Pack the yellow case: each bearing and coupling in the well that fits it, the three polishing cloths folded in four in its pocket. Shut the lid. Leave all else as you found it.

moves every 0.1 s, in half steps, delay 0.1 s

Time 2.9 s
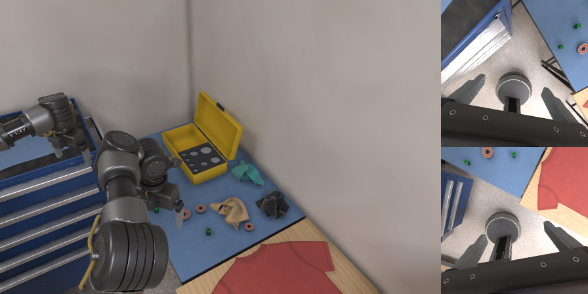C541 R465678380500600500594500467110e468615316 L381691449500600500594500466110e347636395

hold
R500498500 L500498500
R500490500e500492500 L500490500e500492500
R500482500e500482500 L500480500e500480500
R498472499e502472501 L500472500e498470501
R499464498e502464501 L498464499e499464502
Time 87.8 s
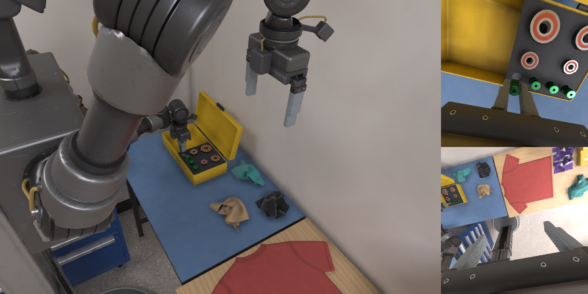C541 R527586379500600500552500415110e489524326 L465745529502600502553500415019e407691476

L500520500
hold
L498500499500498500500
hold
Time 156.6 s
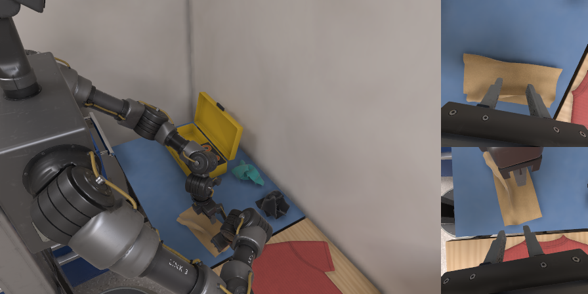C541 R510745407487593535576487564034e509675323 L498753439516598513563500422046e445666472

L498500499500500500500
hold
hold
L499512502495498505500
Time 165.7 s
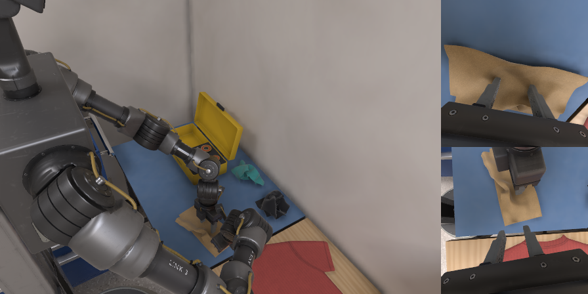C541 R511745407487593535576487564034e509675323 L496766440500600500567500426054e447667461

L471472531500500500491
L462484541
L459494543500500500490e471506560
L460506539
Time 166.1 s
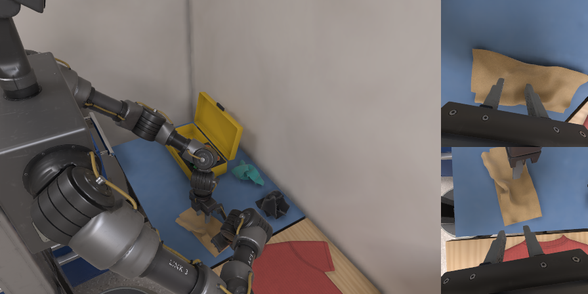C541 R510745408487593535576487564034e509675323 L489761447500600500567500426036e441668477

L466514532499500502500
L480524521
L490530512
L496526505
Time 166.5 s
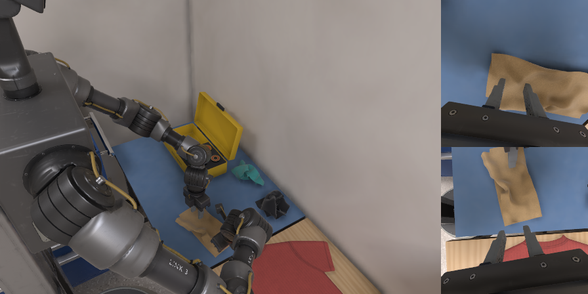C541 R510745407487593535576487564034e509675323 L484765452500600500567500426036e437669481

L498518501
L500510500
hold
hold
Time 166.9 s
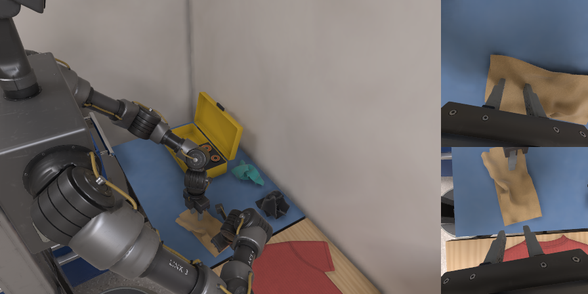C541 R510745407487593535576487564034e509675323 L484768452500600500567500426036e437671480

L500502500500500500494
hold
L500502500500500500494
hold
L500502500500500500493
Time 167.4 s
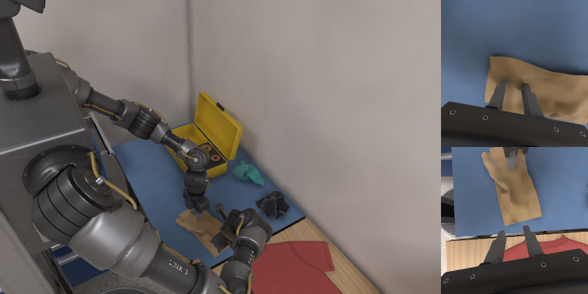C541 R510745407487593535576487564034e509675323 L484768452500600500567500426030e437671480

hold
hold
hold
L500502500500500500494
hold
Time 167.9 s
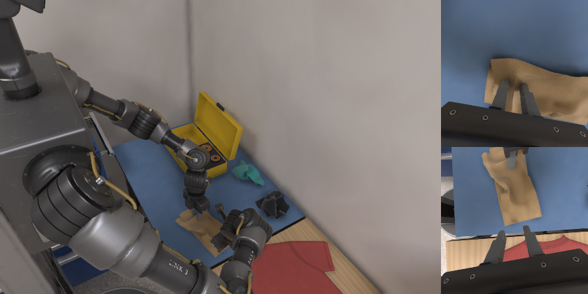C541 R510745407487593535576487564034e509675323 L484768452500600500567500426017e437671480

L498502501500500500494
hold
hold
hold
